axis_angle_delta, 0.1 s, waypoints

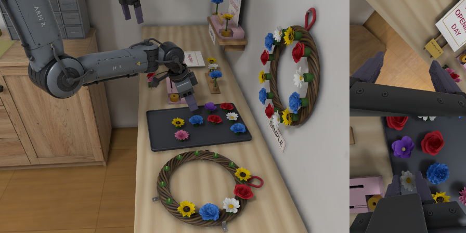R 468 -157 53, 36 -9 -93, -26 -97 0, 32. L 445 405 176, 14 -7 -99, 27 -96 11, 94. Base. Camera 74 -872 644, 33 71 -62, 91 -41 0

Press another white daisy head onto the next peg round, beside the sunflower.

right position: -1.4 -2.2 3.6; rotation: -0.77 -0.47 0.44 0.1; gripper: 2.7
left position: 0.0 0.0 0.0
base: 0.0 0.0 0.0
